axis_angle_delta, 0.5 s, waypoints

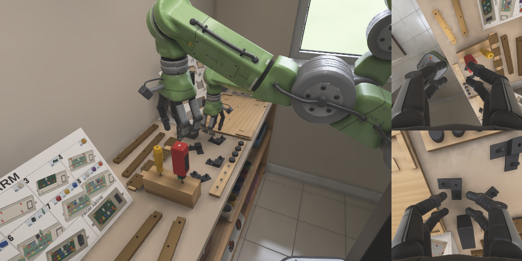R 541 -415 64, 0 0 -100, 56 83 0, 35, tips 18 -25 146, 18 25 146, -18 25 146, -18 -25 146. L 634 -19 336, 0 0 -100, 66 -75 0, 39, tips 18 27 147, 18 -27 147, -18 -27 147, -18 27 147. Base. Camera 562 492 676, 5 -83 -56, -100 -4 -3

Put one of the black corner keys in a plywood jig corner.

right position: 0.0 0.0 -4.2; gripper: 3.5; thumb: 0.0 0.0 0.0; index: 0.0 0.0 0.0; middle: 0.0 0.0 0.0; ring: 0.0 0.0 0.0
left position: 0.0 0.0 0.0; gripper: 3.9; index: 0.0 0.0 0.0; middle: 0.0 0.0 0.0; ring: 0.0 0.0 0.0
base: 0.0 0.0 0.0
